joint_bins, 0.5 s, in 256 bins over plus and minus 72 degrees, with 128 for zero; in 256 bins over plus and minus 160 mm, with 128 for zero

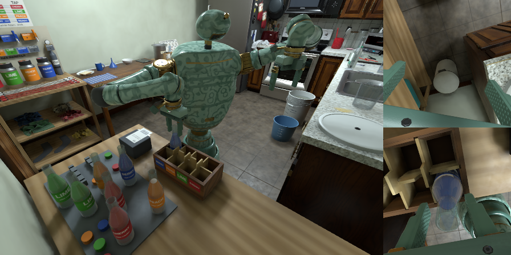R joints 84 66 -66 136 -132 127 82, 353 -262 176, 0 0 -100, -85 -53 0, 48. L joints 135 44 -97 106 163 -124 106, 427 199 348, 0 0 -100, 0 100 0, 110. Torso joints 295. Base. Camera 979 -406 615, -79 28 -55, 33 94 0

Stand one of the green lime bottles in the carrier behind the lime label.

143 126 131 124 134 142 120 112 128 128 128 128 128 128 128 255 128 128 128 128
